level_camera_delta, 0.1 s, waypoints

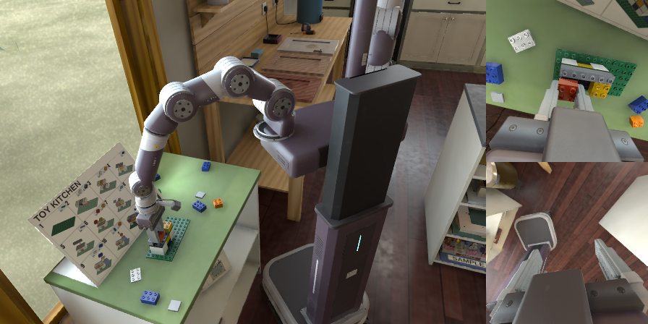R 522 640 1350, 0 100 0, 91 0 41, 94. L -328 853 755, 1 100 0, 21 0 98, 30. Base. Camera 945, -3 60 80, 100 5 0

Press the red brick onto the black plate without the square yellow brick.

R500500500 L500505499500501500470 B500500500
